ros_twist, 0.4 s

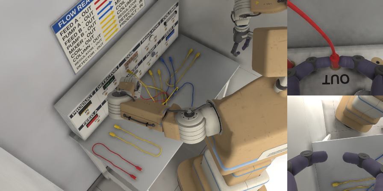R 404 -149 231, -19 -9 -98, -42 91 0, 22, tips 0 -20 130, 0 19 130. L 479 459 34, 41 28 -87, -55 83 0, 8, tips 0 12 129, 0 -12 130. Base. Camera -323 472 1390, 50 -8 -86, -31 -95 -9

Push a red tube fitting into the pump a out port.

right_twist: {linear: {x: 0.001, y: 0.000, z: 0.000}, angular: {x: 0.00, y: 0.00, z: 0.00}}
right_gripper: {position: 0.023}
right_thumb: {thumb_x: 0.000, thumb_y: 0.000, thumb_z: 0.000}
right_index: {index_x: 0.000, index_y: 0.000, index_z: 0.000}
left_twist: {linear: {x: -0.008, y: -0.004, z: -0.005}, angular: {x: 0.00, y: 0.00, z: 0.00}}
left_gripper: {position: 0.000}
left_thumb: {thumb_x: 0.000, thumb_y: 0.000, thumb_z: 0.000}
left_index: {index_x: 0.000, index_y: 0.000, index_z: 0.000}
cmd_vel: {linear: {x: 0.000, y: 0.000}, angular: {z: 0.000}}
